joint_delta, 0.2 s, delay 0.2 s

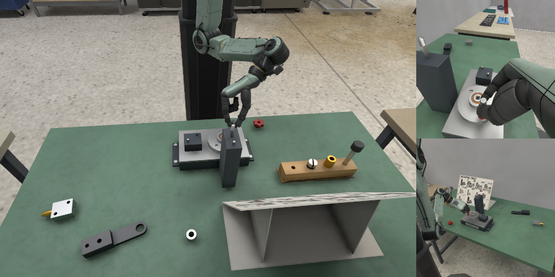R joints -32 -12 121 -49 -109 126, 434 9 133, 51 -9 -86, -18 -98 0, 0, tips 19 42 148, 21 70 150, 8 54 76, -14 51 68. Torso joints 785. Base. Camera 993 -177 677, -67 12 -73, 15 99 2

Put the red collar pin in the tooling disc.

R502502491504503502499t501511496i502490496m500500500r500499501
